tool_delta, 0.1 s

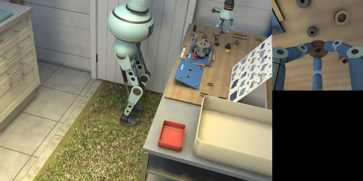R 630 797 1808, 0 100 1, 87 0 49, 26, tips 0 -19 145, 20 10 146, -19 11 146. Base. Camera 1755, 5 59 80, 100 -8 0

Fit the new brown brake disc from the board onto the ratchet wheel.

R478448476501500482485t500510495i484492492m515492493 B500500500
